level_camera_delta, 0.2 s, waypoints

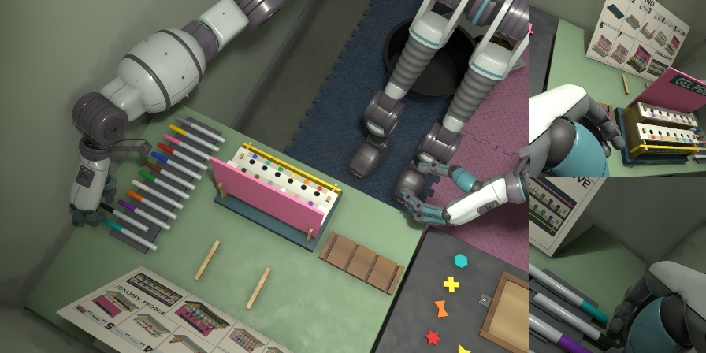R -384 1113 373, -6 100 2, -47 -1 -88, 22, tips 21 37 153, 30 79 154, 5 79 155. L 308 984 378, -65 47 60, 51 -31 80, 40, tips 21 -28 153, 30 -88 155, 6 -88 154. Camera 1147, -1 93 37, 100 1 0

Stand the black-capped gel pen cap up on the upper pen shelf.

R499511500500500501500t500499500i500500501m500500500 L500499500500500500501t500501500i500500500m500500500
